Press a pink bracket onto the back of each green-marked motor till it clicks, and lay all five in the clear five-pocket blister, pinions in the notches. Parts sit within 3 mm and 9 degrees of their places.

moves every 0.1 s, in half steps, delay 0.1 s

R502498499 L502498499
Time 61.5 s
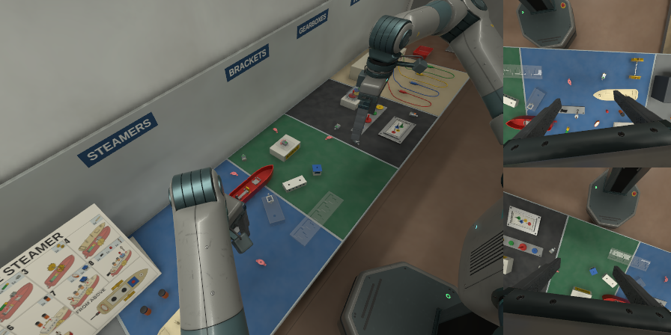C549 R567638400500600500445500417128e636585446 L466647303500600500445500416128e492592223

hold
L501500502501502502500
L500502507502502503500
L496504515504504507500
L493506522506506508500
L491508530508510512500
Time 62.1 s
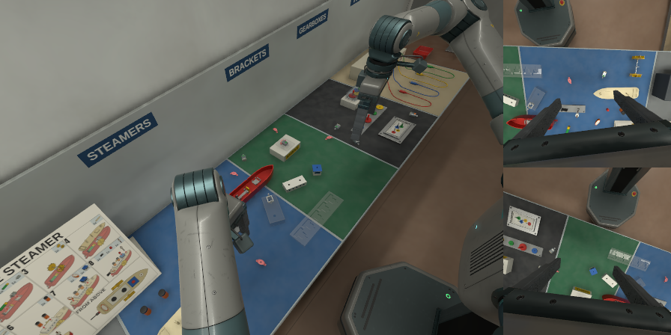C549 R567637400500600500445500417128e636585446 L465647305498600501444500417128e492592224

L488510537508512516500e498498511
L487510545509516518500e499496513
L487510552513518520500e499494513
L484510559514520522500e497498514
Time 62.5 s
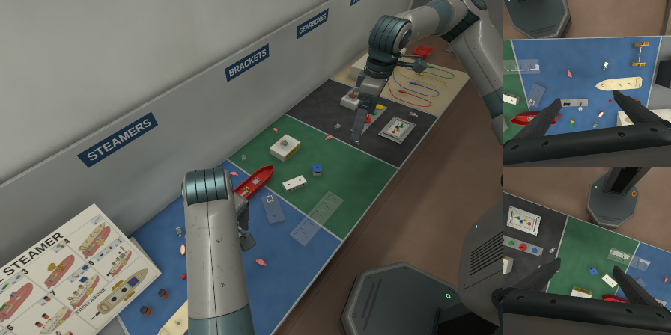C549 R567638400500600500445500417128e636585446 L463649311490599506438499421128e492592225

L483512564517522525500e496502512
L483512569518524527500e496502512
L487512574521526527500e497504509
L489510577523528528500e497504507
